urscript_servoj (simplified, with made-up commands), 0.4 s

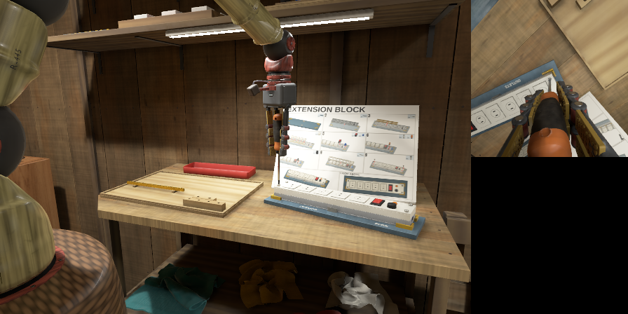R joints 4 24 23 72 0 61 17, 700 -49 959, 1 -1 -100, 36 93 0, 27. Torso joints 140. Base. Camera -48 -530 1130, 74 64 -21, 65 -76 -2
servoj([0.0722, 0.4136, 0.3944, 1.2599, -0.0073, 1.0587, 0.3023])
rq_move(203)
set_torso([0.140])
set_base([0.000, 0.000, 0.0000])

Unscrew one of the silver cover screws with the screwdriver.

servoj([0.0693, 0.4132, 0.3967, 1.2635, -0.0047, 1.0522, -0.6390])
rq_move(255)
set_base([0.000, 0.000, 0.0001])
